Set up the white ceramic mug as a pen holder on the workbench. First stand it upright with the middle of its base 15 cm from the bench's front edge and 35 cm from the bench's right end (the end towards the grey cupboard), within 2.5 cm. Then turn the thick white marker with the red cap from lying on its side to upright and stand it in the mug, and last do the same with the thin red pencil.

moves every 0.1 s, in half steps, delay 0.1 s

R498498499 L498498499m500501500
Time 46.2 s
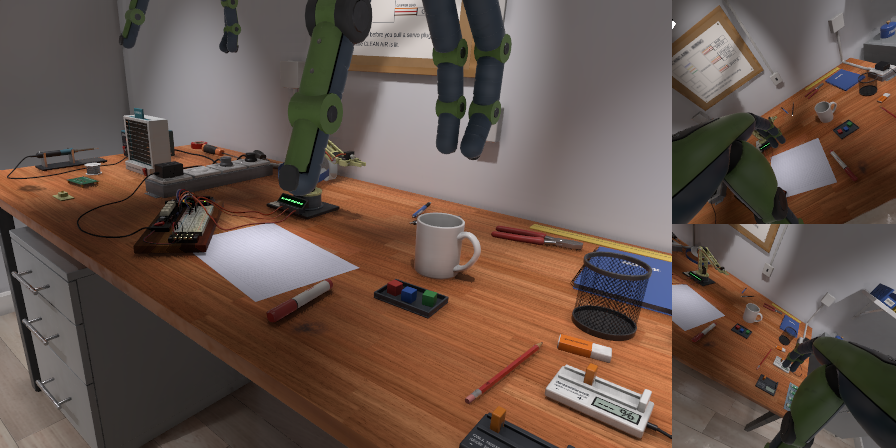C520 R508513312500600500566500575118t515472641i523610644m506610644e424449227 L453499408500600500434500425118t515527641i523390644m506390644e341449370

L503502502499500497500t500496502i500505500m500505500
L510508506497498496500
L528524516496494491500i500505500m500505500
L549540527493490484500t500497501i500501500m500501500
L571558537489486478500t500493502i500503500m500502500
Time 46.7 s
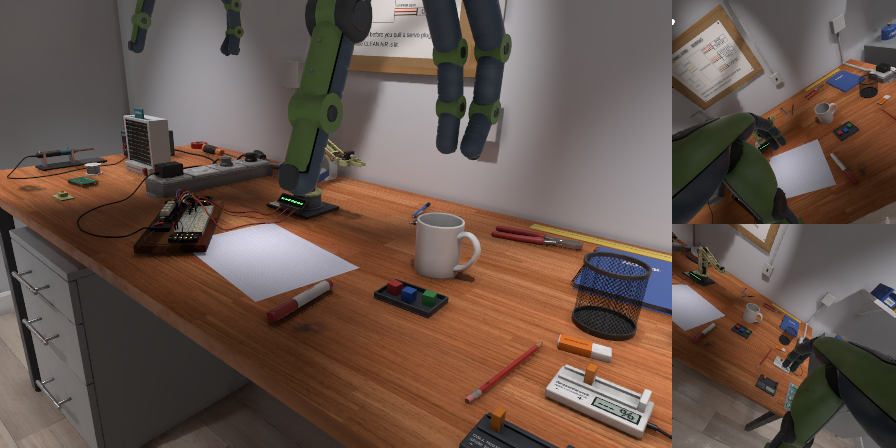C520 R508513312500600500566500575118t515472641i523610644m506610644e424449227 L454500409502600499435500424114t515523642i523395644m506395644e342449371

L588572547488484473500t500499500i500501500m500501500
L599580553487482470500i500501500
L602584555486480467500
L604584556486480467500t500501500
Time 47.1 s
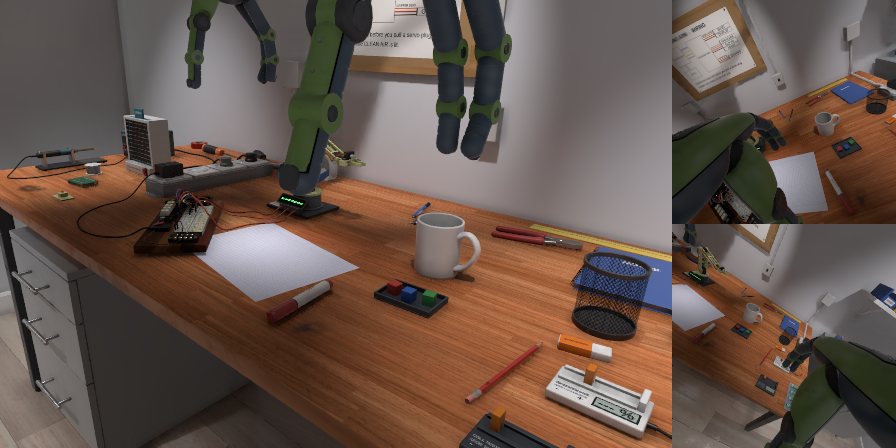C520 R508513312500600500566500575118t515472641i523610644m506610644e424449227 L468510415515599493441503419109t515521643i523397644m506396644e351452375

L604586556485480466500
L604588556485480466500
L605586554485480466500
L605588554486480467500
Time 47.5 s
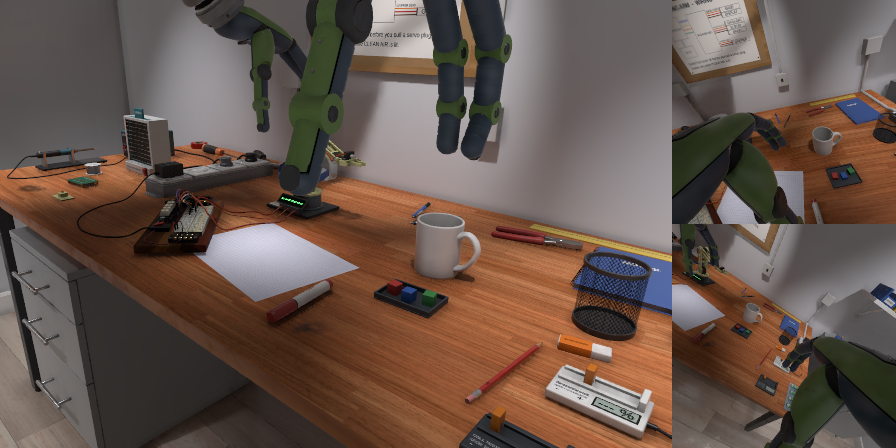C520 R508513312500600500566500575118t515472641i523610644m506610644e424449227 L489526425535593486453505412110t515522643i523397644m506396644e368460381

L607588555486480467500
L607588555487480465500
L607588555487480465500
L607588555487480465500
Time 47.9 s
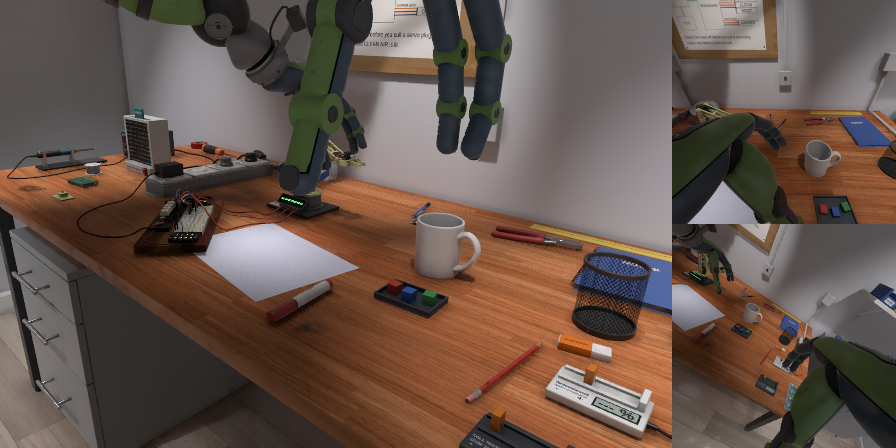C520 R508513312500600500566500575118t515472641i523610644m506610644e424449226 L507540433552584484463505407110t515522643i523397644m506396644e384471384

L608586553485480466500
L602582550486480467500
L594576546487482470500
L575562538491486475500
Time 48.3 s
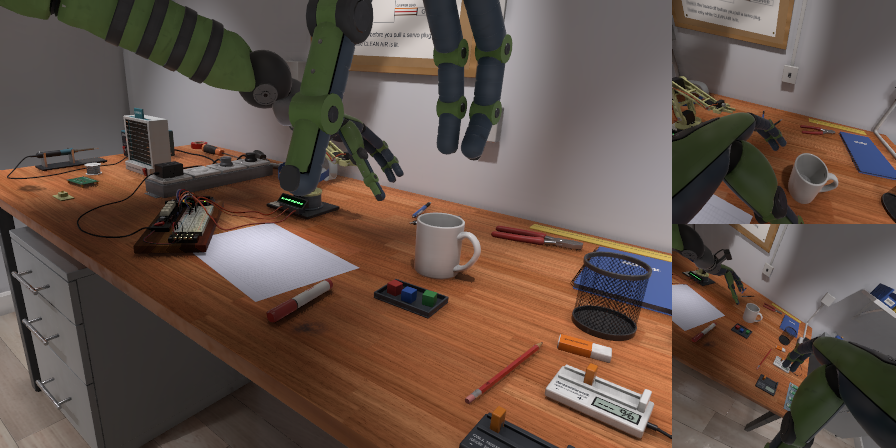C520 R508513312500600500566500575118t515472641i523610644m506610644e424449226 L525553442567572483474502403110t515522643i523397644m506396644e400487386

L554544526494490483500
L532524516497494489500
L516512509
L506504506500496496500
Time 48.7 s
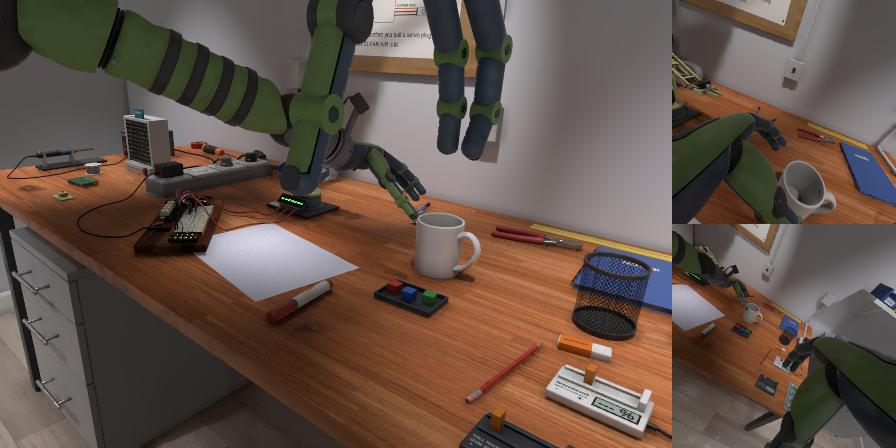C520 R508513312500600500566500575118t515472641i523610644m506610644e424449226 L534560445574566484479500402110t515522643i523397644m506396644e406496386

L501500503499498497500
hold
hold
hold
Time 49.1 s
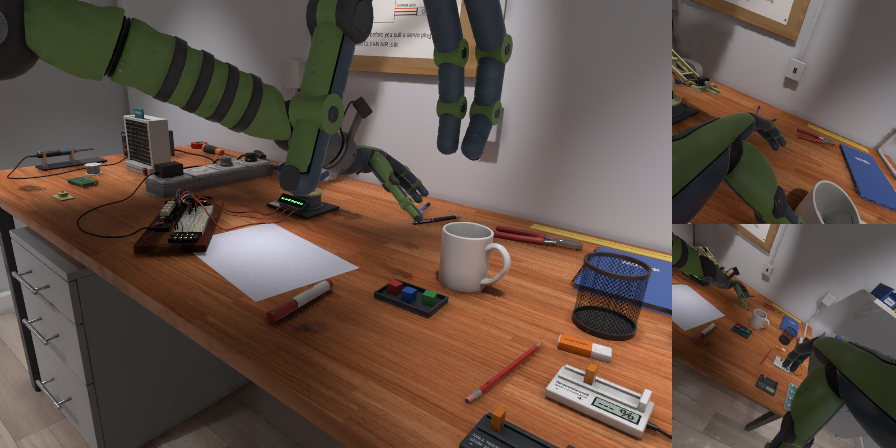C520 R508513312500600500566500575118t515472641i523610644m506610644e424449226 L535561446575564485480500402110t515522643i523397644m506396644e407498386

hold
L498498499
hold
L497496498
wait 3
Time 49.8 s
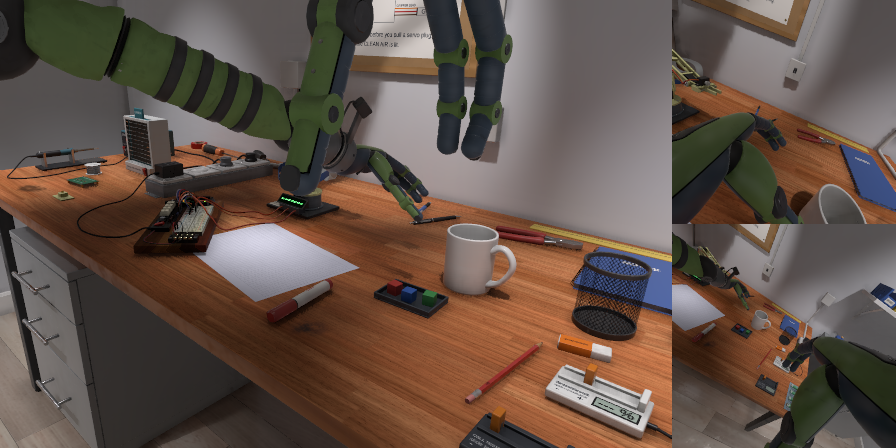C520 R508513312500600500566500575118t515472641i523610644m506610644e424449226 L535560446575564485480500402110t515522643i523397644m506396644e407497386

hold
L503498490
L512498479
L527498456
L542498437
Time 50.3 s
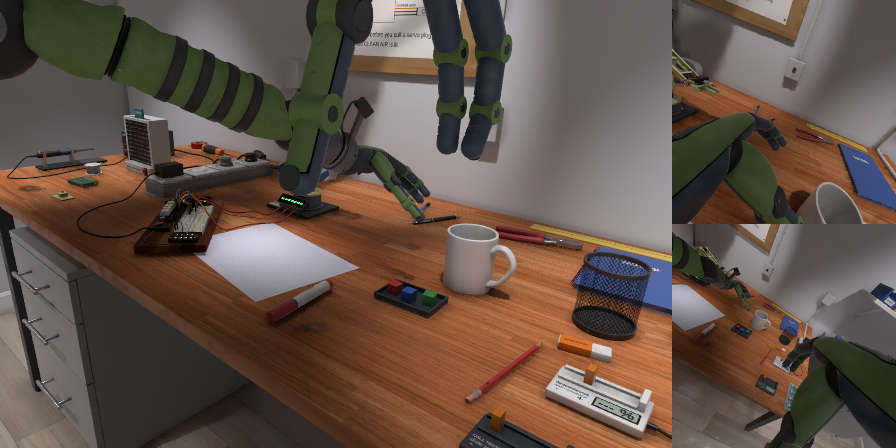C520 R508513312500600500566500575118t515472641i523610644m506610644e424449226 L537561443575564485480500402110t515522643i523397644m506396644e409497384

L553508429
L559522435
L558542450
L554552469t500498500i500503500m500503500
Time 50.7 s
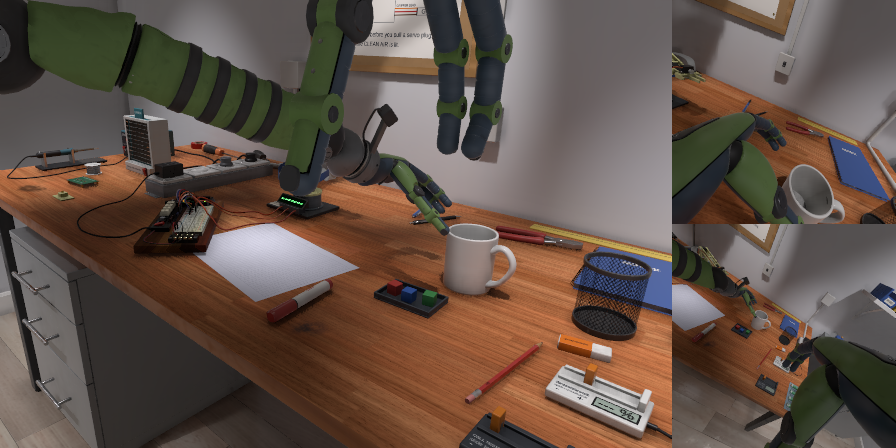C520 R508513312500600500566500575118t515472641i523610644m506610644e424449226 L546564433575565485480500402110t515522643i523397644m506396644e415503377

L546554480t500495500i500505500m500505500
L536548488i500505500m500505500
L524534493501500498500t500496500i500504500m500505500
L514522496m500501500
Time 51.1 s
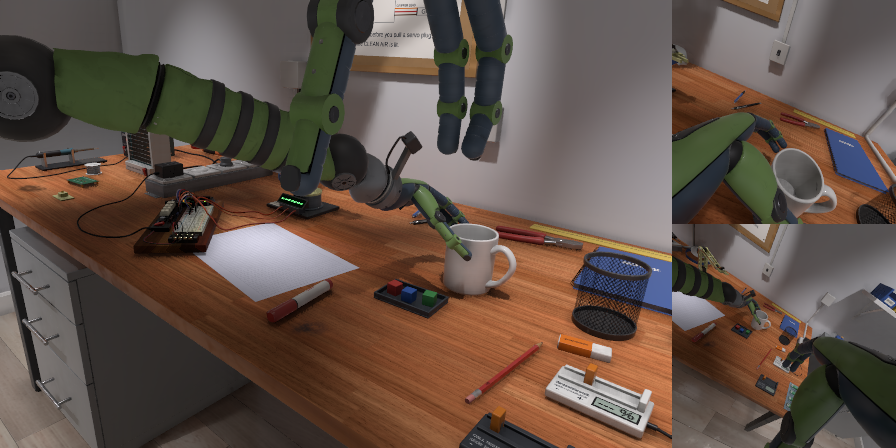C520 R508513312500600500566500575118t515472641i523610644m506610644e424449226 L553572430575565484480500402099t515516643i523402644m506402644e420514376

L505510498t500489502i500508500m500504500
Lt499500500i500501500m500501500
Lt500494501i500505500m500504500
Lt500504498i500497500m500499500
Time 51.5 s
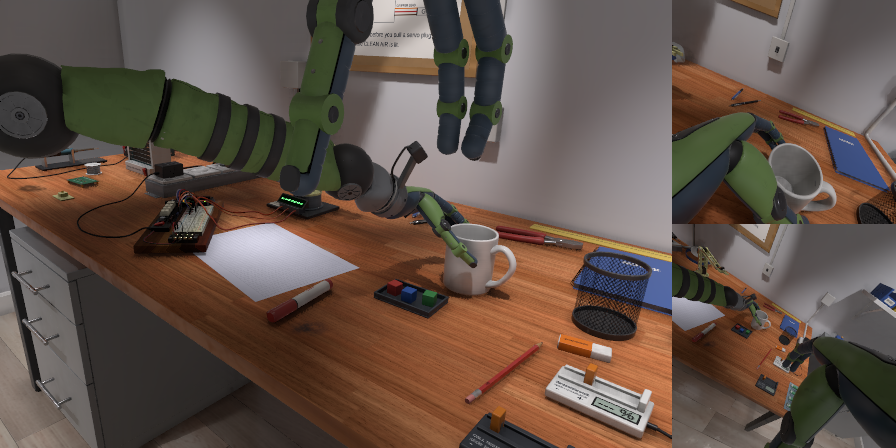C520 R508513312500600500566500575118t515472641i523610644m506610644e424449226 L554573430575564485480500402091t515511644i523406644m506404644e421516375

Lt500503499
hold
Lt500497502i500507500m500507500
Lt500497500i500512500m500512500
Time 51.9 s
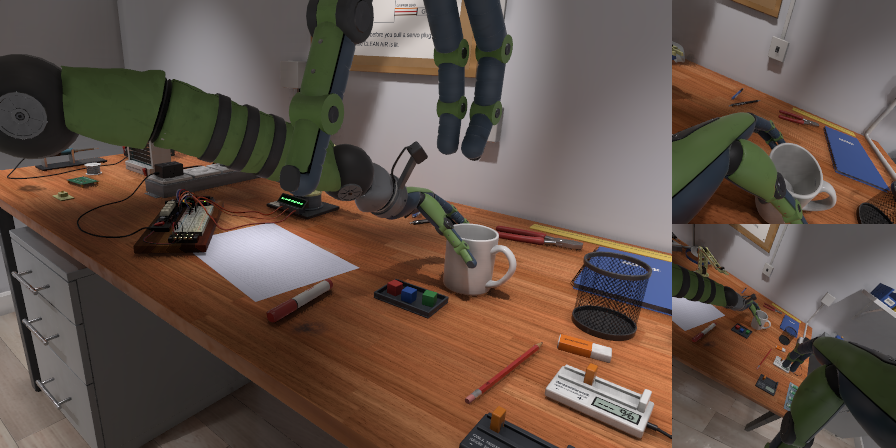C520 R508513312500600500566500575118t515472641i523610644m506610644e424449226 L554573430575564485480500402097t515516643i523405644m506404644e421516375

Li500511500m500512500
Lt500493499i500501500m500499500
L498498499t500482502i499504500m500499500
Lt501471505i499511499m500503499
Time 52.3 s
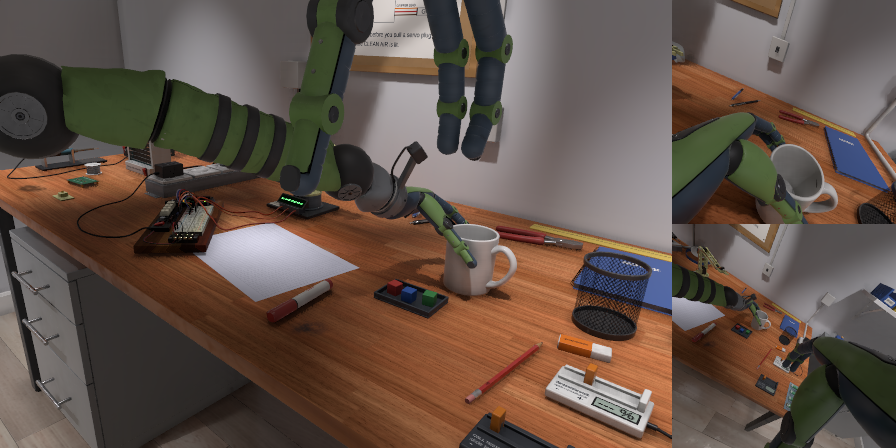C520 R508513312500600500566500575118t515472641i523610644m506610644e424449226 L554573430575564485480500402086t515513644i523412644m506412644e421516375

L497494498t501473505i499519498m500509498
L494486494m500511498
L491470488t501478503m500510498
L488450480e487452490
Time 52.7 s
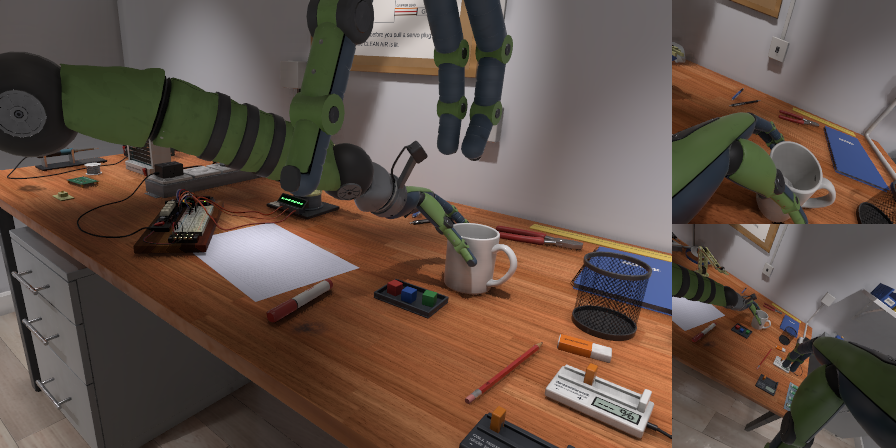C520 R508513312499600500566500575118t515472641i523610644m506610644e424449226 L554573429575565485480500402082t514507645i523410644m506410644e421514375

L486440476
L488446477
L490462485
L493476492
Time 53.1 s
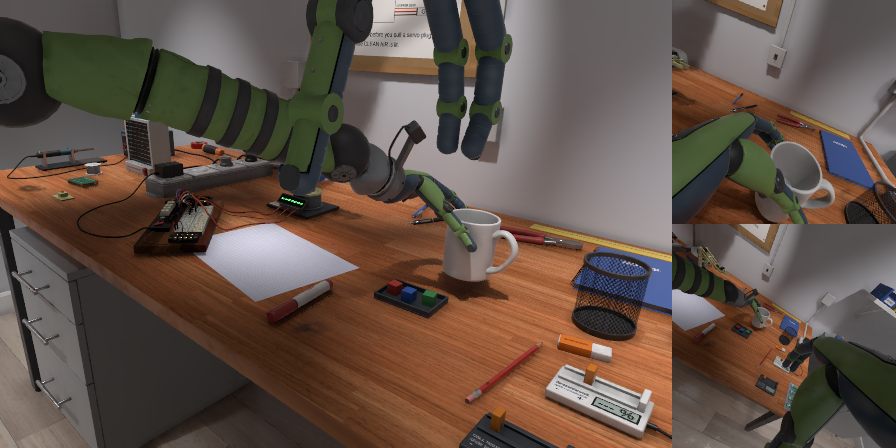C520 R508513312500600500566500575118t515472641i523610644m506610644e424449226 L552565426575564485480500402083t514508644i523410644m506410644e419508373

hold
hold
hold
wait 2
L493496492500502500500
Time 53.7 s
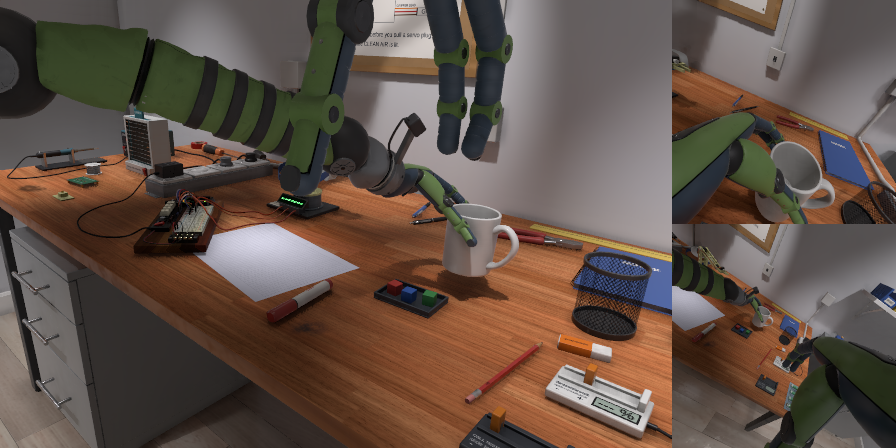C520 R508513312500600500566500575118t515472641i523610644m506610644e424449226 L552563426575564485480500402083t514508644i523410644m506410644e419505372

L487496479500506500500
L475494459500514500500t503477504i498521497
L465492439501522498500
L453494416500530500500
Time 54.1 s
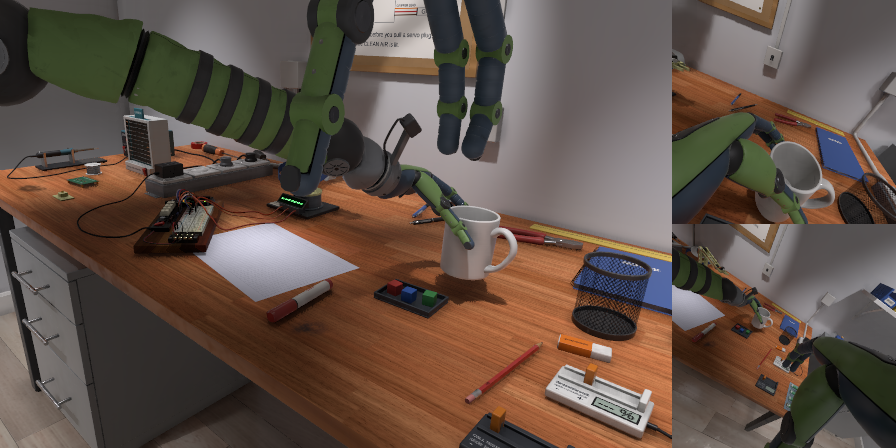C520 R508513312499600500566500575118t515472641i523610644m506610644e424449226 L550563422574565482476500403083t514508644i523410644m506410644e418502371

L446494396500536500500
L440494386500540500500
L438494381500542500500
L438494381498542499500
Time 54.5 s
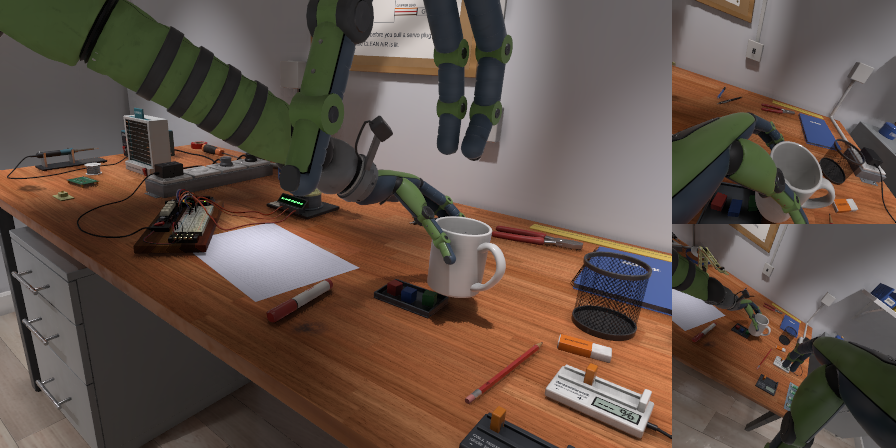C520 R508513312499600500566500575118t515472641i523610644m506610644e424449226 L540563403569565466455501411083t515508644i523410644m506410644e409487369

L439498383498540499500
L443508393498536499500e459464516
L451520404500530500500e476476502
L463536427499522502500e496492491
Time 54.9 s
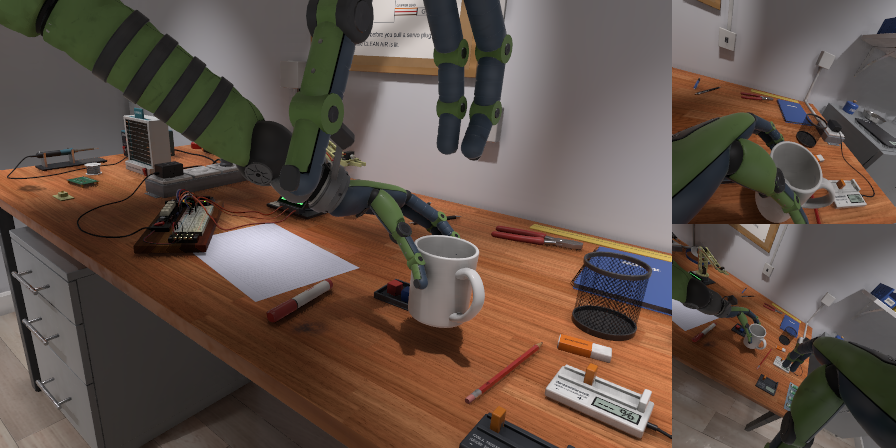C520 R508513312499600500566500575118t515472641i523610644m506610644e424449226 L531564385561564453439501421083t515508644i523410644m506410644e402480371

L472544448499514502500e510502483
L481544469e517508482
L488536484
L493524492
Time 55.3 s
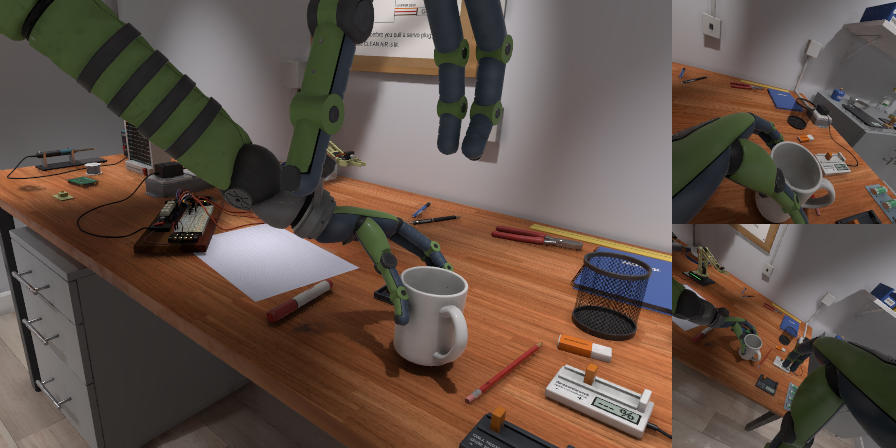C520 R508513312500600500566500575118t515472641i523610644m506610644e424449226 L527571378557565450434500425083t515508644i523410644m506410644e403480368

L496512495
L497506498
Lt501476504
hold
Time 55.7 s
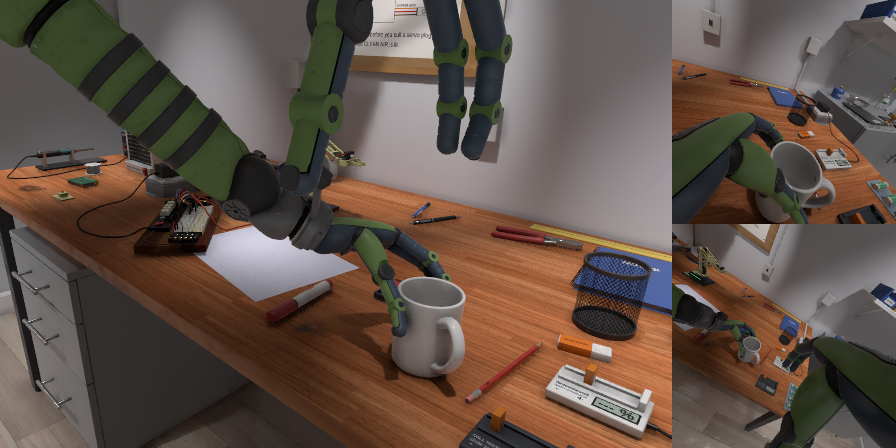C520 R508513312500600500566500575118t515472641i523610644m506610644e424449227 L527573378558564450434500425084t515508644i523410644m506410644e405481367

hold
Lt500488503i499511499m500505499
L498500499t500500501i500501500m500501500
Lt500501503i500499500m500499500
Lt500500501i500498500m500499500
L498498499t500502499i500497500m500497500
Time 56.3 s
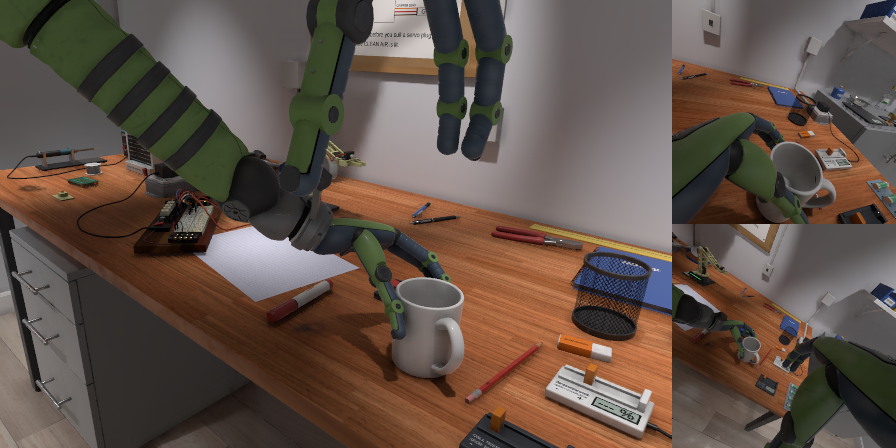C520 R508513312500600500566500575118t515472641i523610644m506610644e424449227 L527573378557565450434500425085t515509647i523409644m506409644e405481367

Lt500505497i500497500m500497500
Lt501504499i500493500m500491500
Lt501509497
Lt500508498m500495500
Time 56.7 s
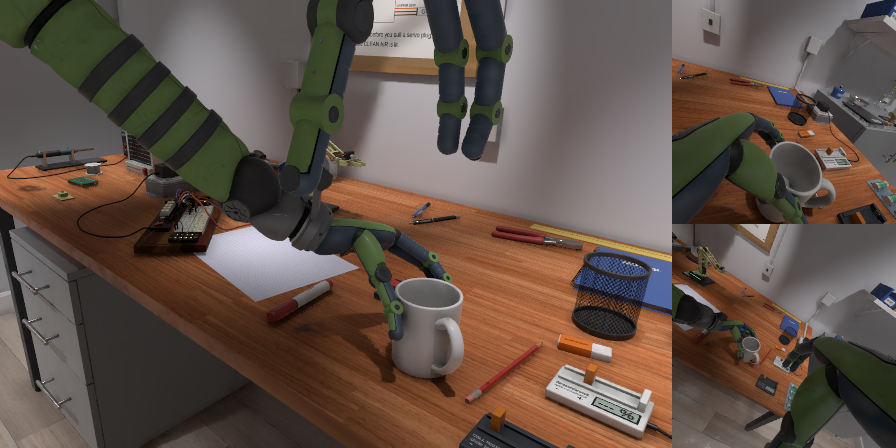C520 R508513312500600500566500575118t515472641i523610644m506610644e424449227 L527573378557565450434500425097t515514644i523403644m506402644e405481367

Lt500504499
hold
Rt500503501i500497500m500497500 L497496501
R494502506500496500500t500508502i500492500m500492500 L493492505t500500499
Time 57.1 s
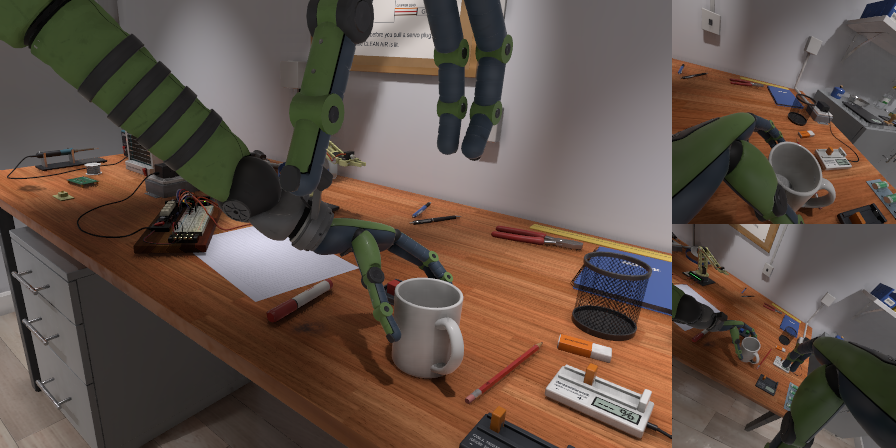C520 R508513312500600500566500575118t515473641i523609644m506610644e424449227 L527573378557565450434500425104t515519643i523400644m506400644e405481367

R491506516500492500500t500510502i500488500m500488500 L486484508
R486514533500482500500t500510503i500488500m500488500 L476468519
R481522551498474499500t500510501i500488500m500488500 L465450526
R475532569498464499500t500510500i500488500m500488500 L454430536
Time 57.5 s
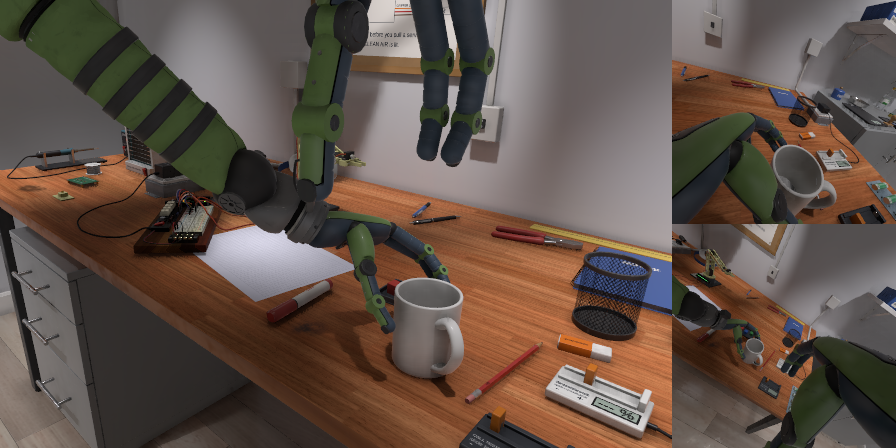C520 R507515316499600500560501580094t515486644i523594644m506595644e427449227 L524569380558564450434500425103t515518643i523400644m506400644e401478369

R473538581498456499500i500488500m500488500 L445416545
R470542591500452500500t500505500i500488500m500488500 L438406550e403454567
R470542591500452500500t500505501i500488500m500488500 L434404552501502503500e391462581
R472538583500456500500i500488500m500488500 L436416549504502505500e389480592
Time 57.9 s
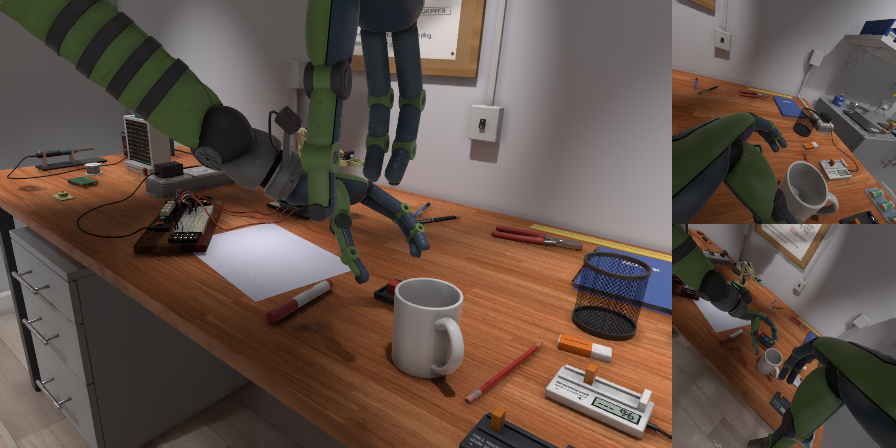C520 R504521328500600498542501591076t515490647i523581644m506581644e435449231 L517558387558564450434500425104t515519643i523400644m506400644e392472376

R474532570500462500500t500508499i500494500m500490500 L440432546506500506500e389500608
R477528561500468500500t500506500i500495500m500495500 L443442544508500507500e395518611
R477528565500466500500t500509501i500497500m500497500 L435446551510500510500e395526606
R474534575498460499500t500512501i500497500 L417450559515502515500e392522591
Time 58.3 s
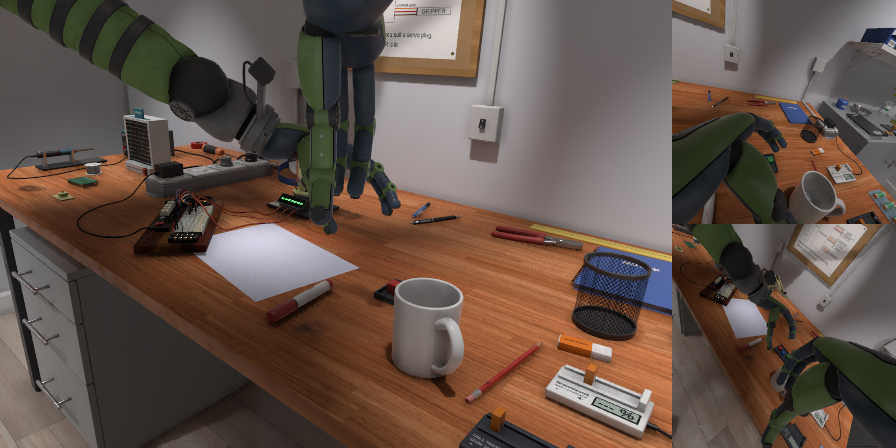C520 R500527341500600498519502598054t515501645i523571644m506570644e447449239 L506546396555569453434500425104t515519643i523400644m506400644e371471395

R471540585498454499500t500508501i500499500 L401452566518502521500e393514568
R470542591498452499500t500507501i499494498m500497499 L394452571519502524500e398504546
R469544593500452500500t499502500i500499500m500499500 L392452575520502525500e407496526
R469544593500450500500t500506501i500497500m500498500 L392456575520502525500e415490512
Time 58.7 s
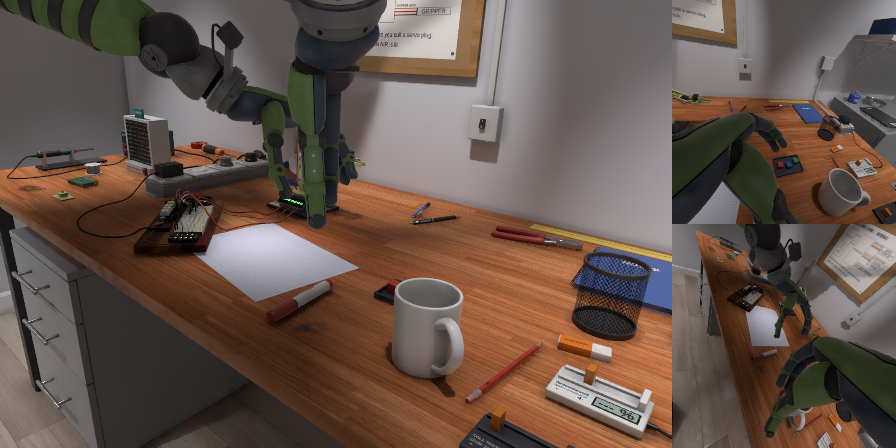C520 R496534355501600497493503600041t515511646i522566643m506568643e457451251 L490539408546579460434501425104t515519643i523400644m506400644e354472404

R469546593500450500500t500514501i500494499m500497499 L394456576520502525500e423484503
R469548593500450500500t500501500i500502500m500501500 L394456576520500525500e430482495
R469554593500450500500 L393456577520500525500
R469562593500450500500 L393458577522500526500
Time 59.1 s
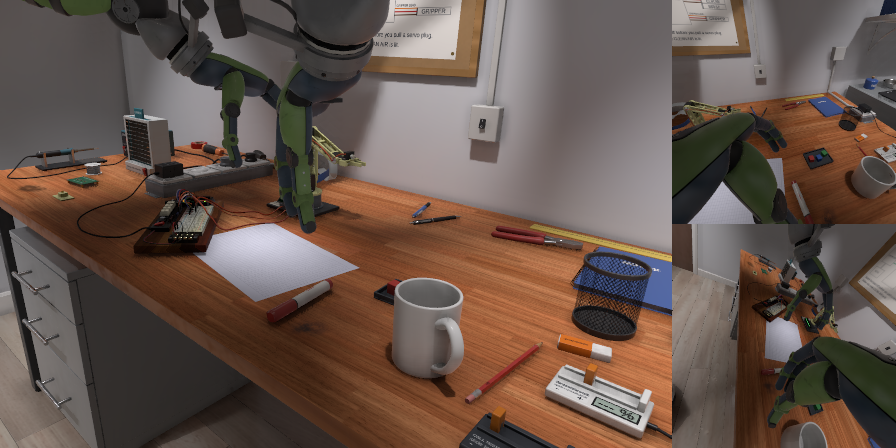C520 R491541370502600497466504594037t515516647i523567643m506568643e468455266 L473533422535589470434501425104t515519643i523400644m506400644e342468404

R469576593500450500500 L393456577522500526500
R471586594500450500500 L395456577522500526500
R471596594498450499500 L400458572520500525500
R471600594498452499500 L409464564517500523500
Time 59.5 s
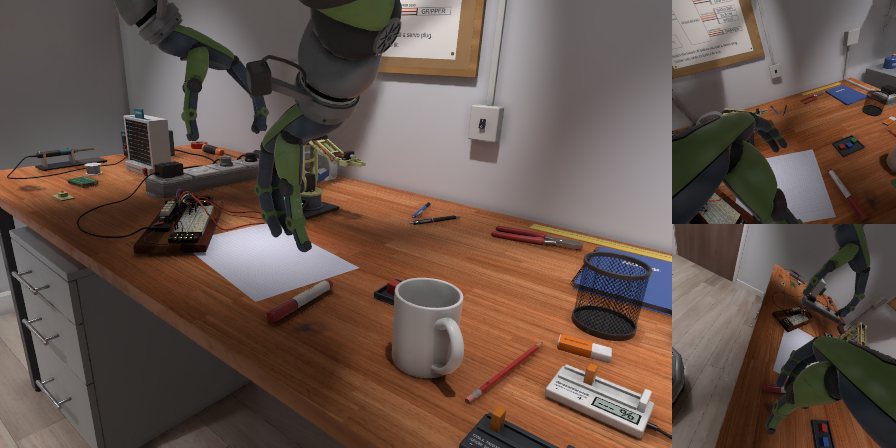C520 R488552384503600497444504583040t515513646i523569643m506569643e476462279 L458528434524595480434501425104t515519643i523400644m506400644e335465401

R469596588500454500500 L428470551513500518500e474494490
R472588578500458500500 L448478535509500512500
R479570562500466500500 L468486521507500508500
R485550542500476500500 L483492509
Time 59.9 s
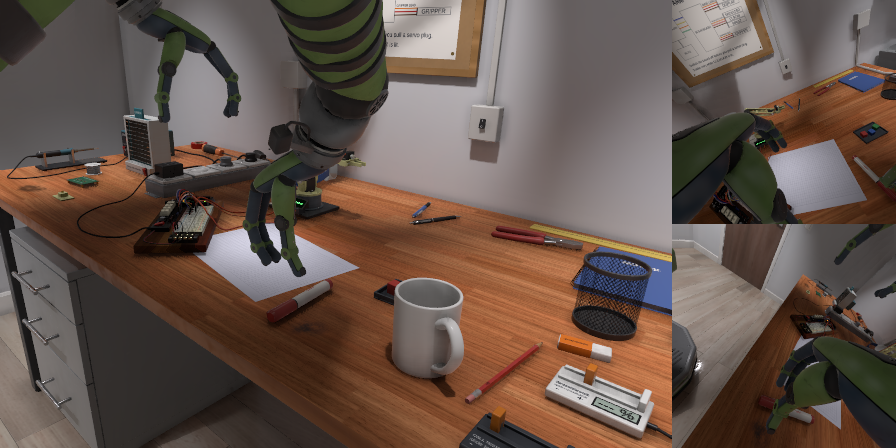C520 R483569399504600496424505564040t515513646i523569643m506569643e485478300 L446523443514598488434500425104t515519643i523400644m506400644e330463398

R491528525500486500500
R493514512
R497506505501496498500
L498498499
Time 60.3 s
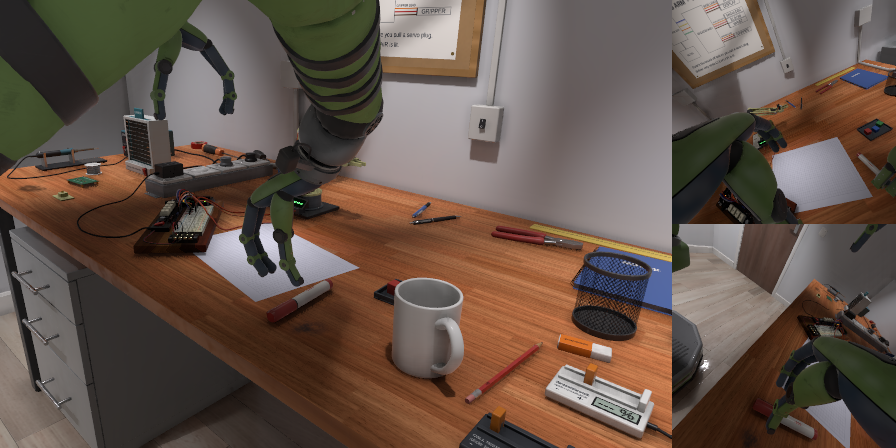C520 R482573402504600496420505560040t515513646i523569643m506569643e486482305 L445523443513598489434500425104t515519643i523400644m506400644e330463397

hold
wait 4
R499496497
L500498496
hold
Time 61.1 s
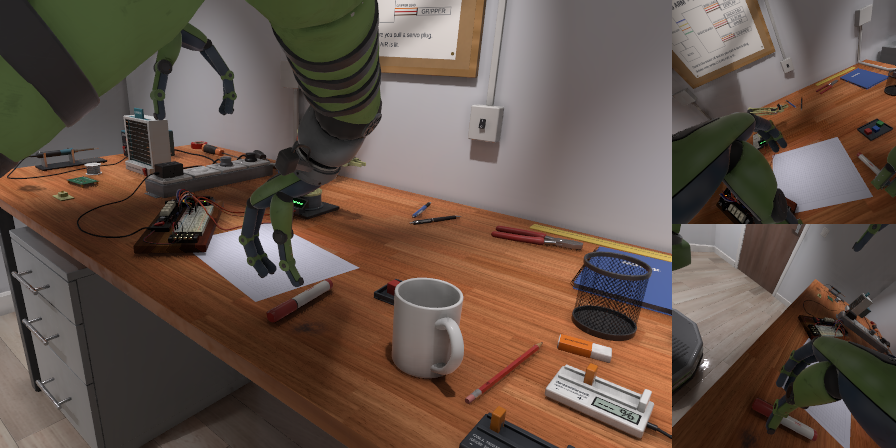C520 R482573403505600497420506559040t515513646i523569643m506569643e486482305 L445523443513598489434500425104t515519643i523400644m506400644e330463397

hold
R499498497
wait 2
R499508497
R499522497
R499546497
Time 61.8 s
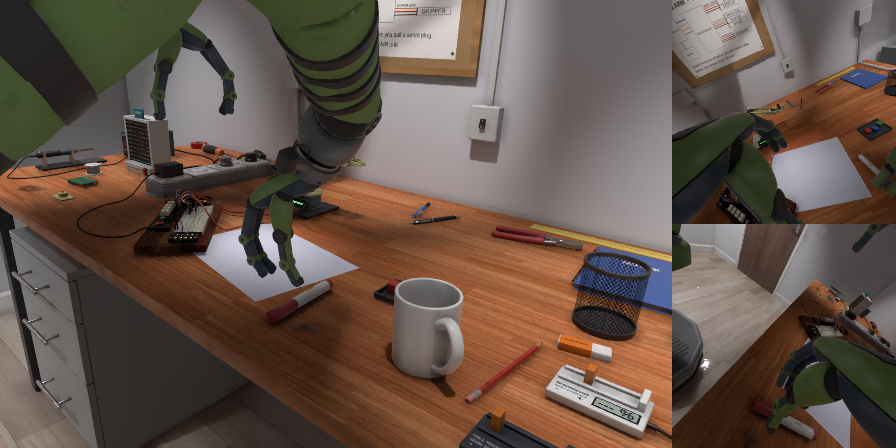C520 R482574402505600497420506559040t515513646i523569643m506569643e486483305 L445523443513598489434500425104t515519643i523400644m506400644e330463397

R499562497502498501500t500503500i500498500m500498500
R497564496t500502500i501500500m500499500
R499556497t500506501i500497500m500498500
R499538497t500502500i500497500m500498500
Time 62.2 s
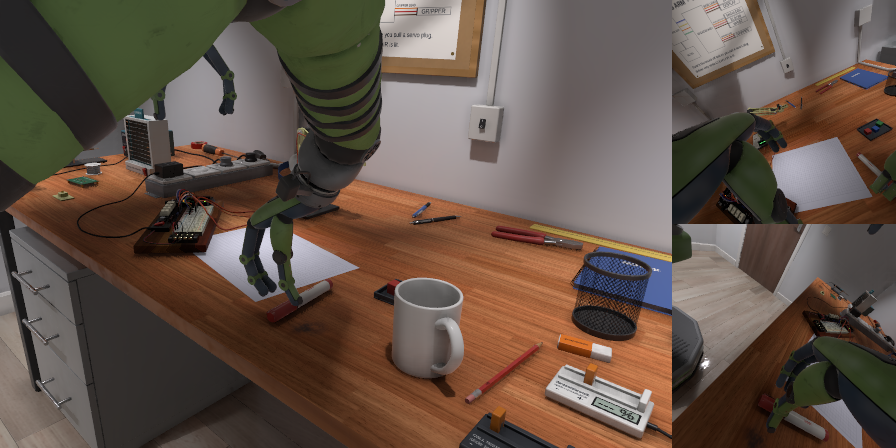C520 R482583402504600497419505558037t515515647i523568643m506567643e489487307 L445523443513598489434500425104t515519643i523400644m506400644e330463397

R499524497t500505501
R499510497500500500500t500499499
Rm500499500
hold
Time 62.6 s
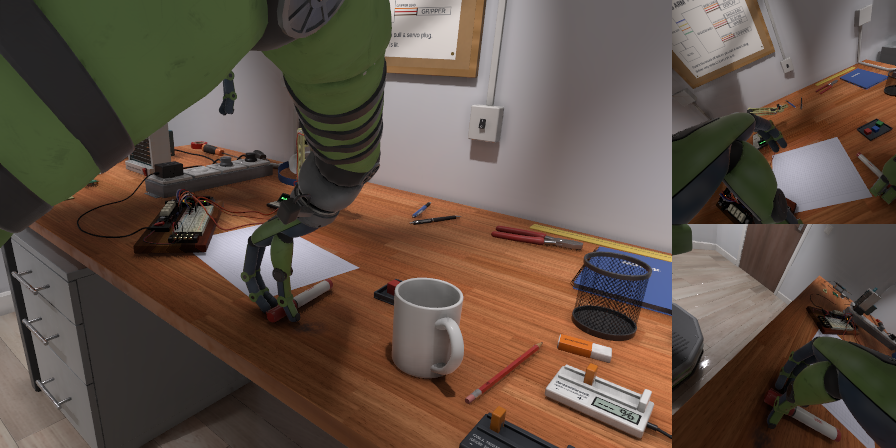C520 R482587402504600497419505558032t515518647i523565643m506565643e489488307 L445523443513598489434500425104t515519643i523400644m506400644e330463397

Rt500505500i500496500m500495500
Rt500505500
Rt500505500i500496500m500495500
Rt500505500i500496500m500495500
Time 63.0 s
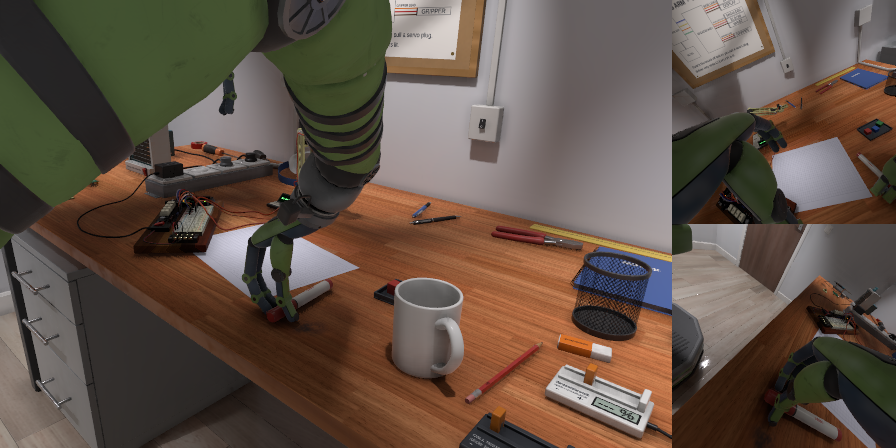C520 R482587402504600497419505558024t515522647i523561643m506561643e489488307 L445523443513598489434500425104t515519643i523400644m506400644e330463397

Rt500505499i500496500m500495500
Rt499500500i500496500m500501500
Rt500502500i500499499m500499499
Rt500507500i499495498m500497498
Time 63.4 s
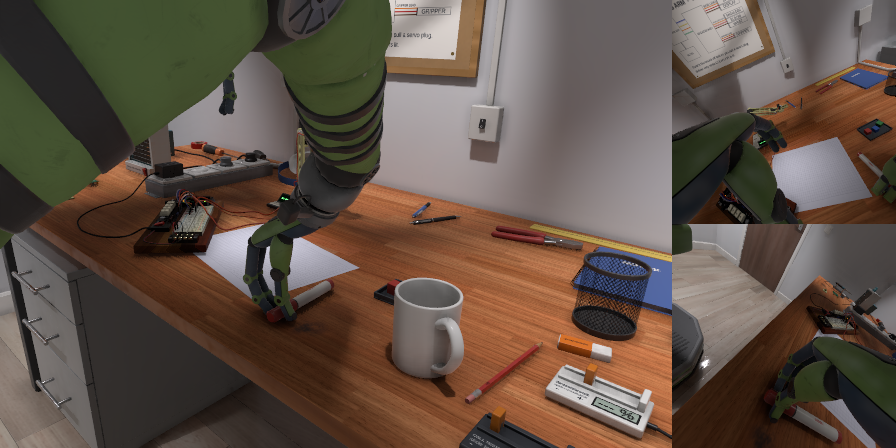C520 R482587402504600497419505558020t515524646i523558644m506559644e489488307 L445523443513598489434500425104t515519643i523400644m506400644e330463397

Rt501515500i499493497m500494498
Rt501516500
R498494499i499492497m500494498
R499486497
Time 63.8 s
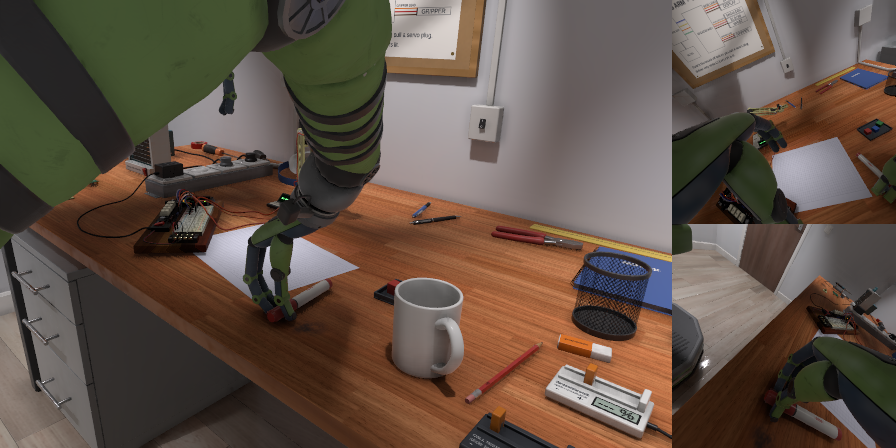C520 R482587402504600497419505558017t515526647i523558643m506559644e489488307 L445523443513598489434500425104t515519643i523400644m506400644e330463397

R499470497
R499452497
R498446499
R498452499
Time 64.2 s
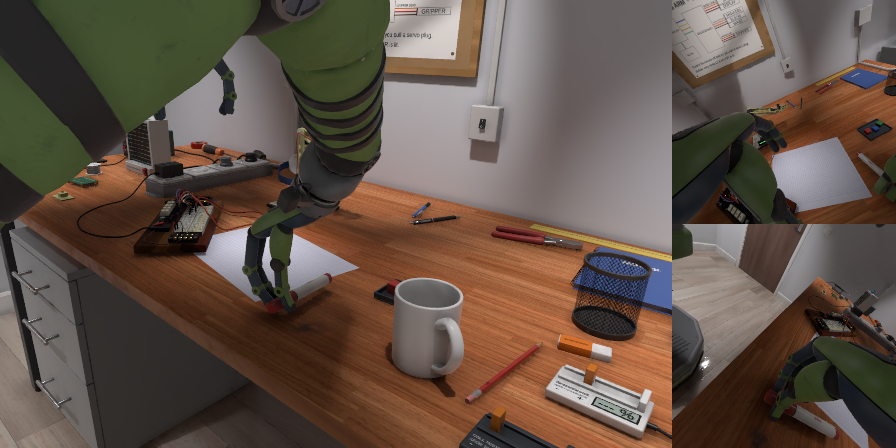C520 R482582402504600497419505558017t515527647i523558643m506559644e489486307 L445523443513598489434500425104t515519643i523400644m506400644e330463397

R500466500
R501480498
hold
hold
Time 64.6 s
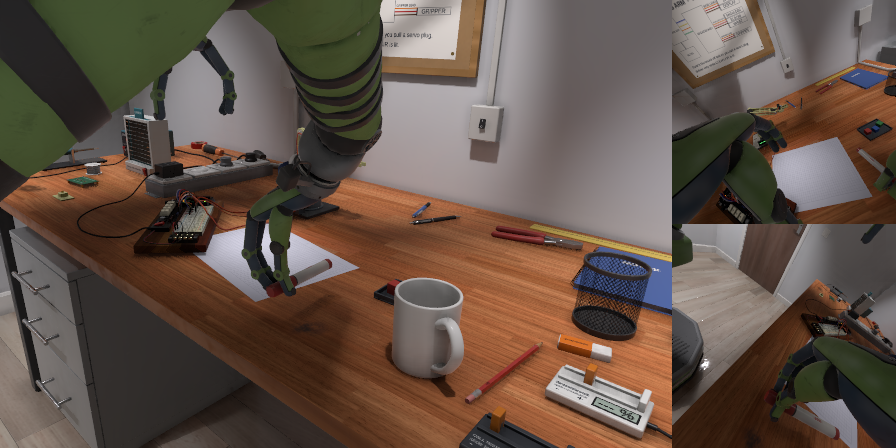C520 R482577402504600497419505558017t515527647i523558643m506559644e487484305 L445523443513598489434500425104t515519643i523400644m506400644e330463397

hold
R501492498498502503500
R502484497498506508500
R506468494494510515500
R510452490493516521500t502514499
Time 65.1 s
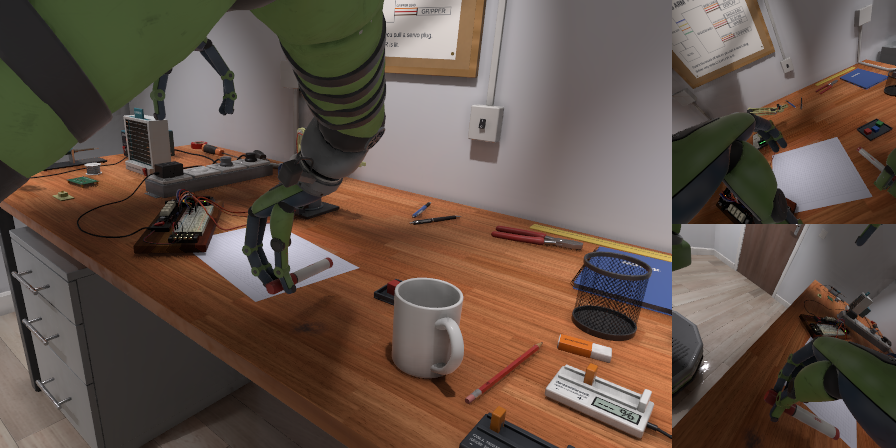C520 R482575402501600496420503560017t515527647i523558643m506559644e488484305 L445523443513598489434500425104t515519643i523400644m506400644e330463397

R517436486491522529500
R524426481490526534500
R531422478488528537500
R535422474487528539500
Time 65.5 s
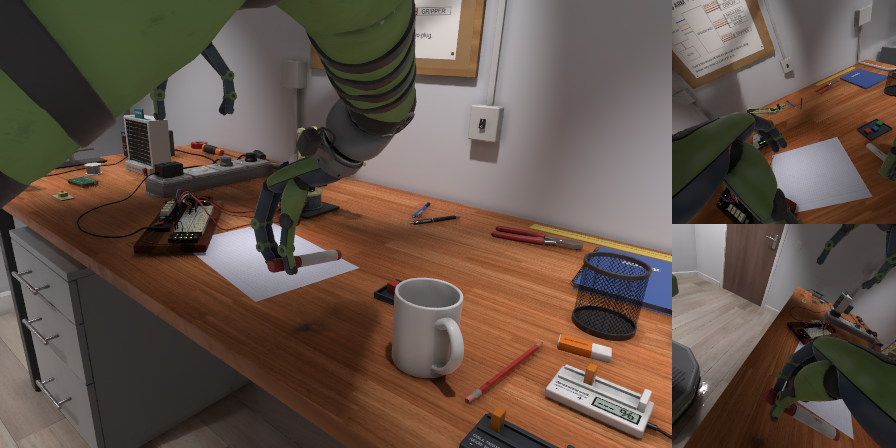C520 R485565399483598492429493570017t515527646i523558643m506559644e490484301 L445523443513598489434500425104t515519643i523400644m506400644e330463397

R542422471486528541500
R546426466486528541500
R550430464486528541500
R554434461486528541500
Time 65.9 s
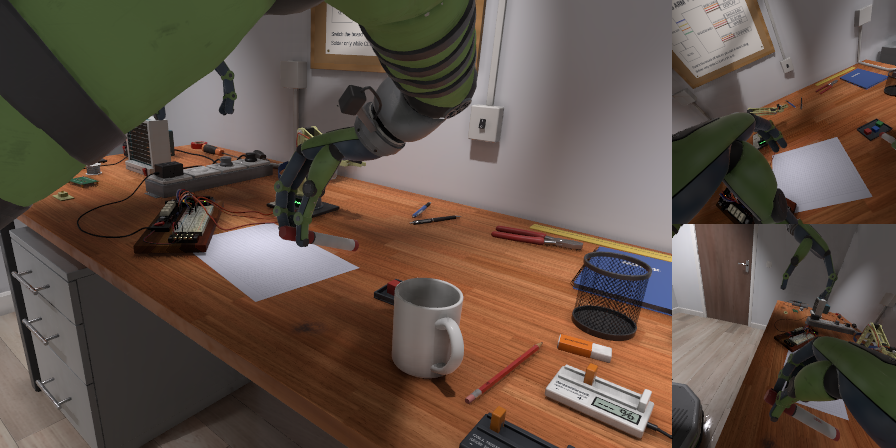C520 R490552394460591490444484581017t515527646i523558643m506559644e494485296 L445523443513598489434500425104t515519643i523400644m506400644e329463397

R556440461486528541500
R562444459486530541500
R564450460486530541500
R566454459486530541500
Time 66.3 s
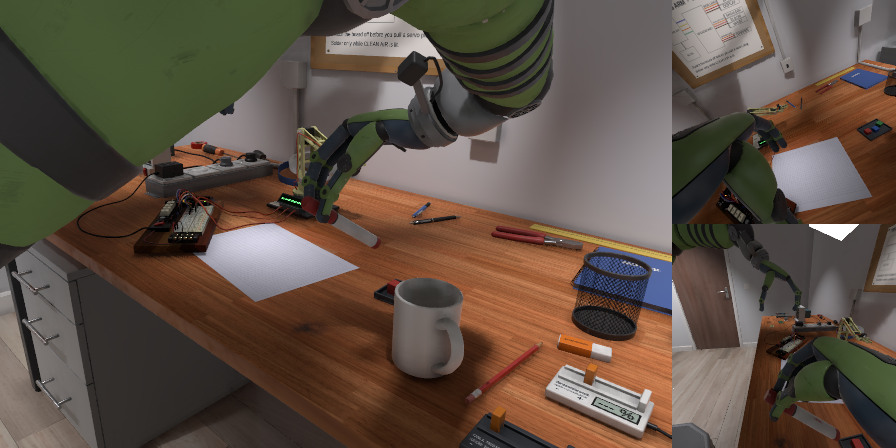C520 R499542388439579492462480590017t515527646i523558643m506559644e498487291 L445523443513598489434500425104t515519643i523400644m506400644e330463397

R566462459486528541500
R566468459486528541500
R565474461486528541500
R567478462487528539500
